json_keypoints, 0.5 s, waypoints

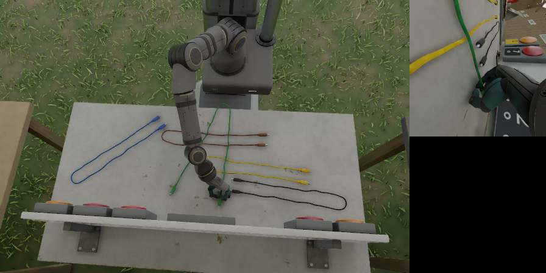R 633 -9 1, 60 -11 -79, 19 98 0, 0, tips 14 31 89, 15 48 90, 6 37 61. Base. Camera 786 -7 1120, -33 -6 -94, -7 100 -4
{"arm": {"points": [560.7, 5.1, 95.8, 630.8, -18.5, 0.8, 634.6, 1.1, 0.8], "thumb": [14.4, 30.5, 89.5], "index": [15.5, 48.2, 90.3], "middle": [5.5, 36.8, 61.0]}, "base": [0.0, 0.0, 0.000]}

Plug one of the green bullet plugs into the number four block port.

{"arm": {"points": [560.6, 5.2, 96.2, 629.0, -27.2, 1.2, 636.3, 10.1, 1.3], "thumb": [14.2, 17.8, 90.5], "index": [14.2, 59.8, 91.8], "middle": [5.5, 36.8, 62.1]}, "base": [-0.1, -0.1, 0.000]}
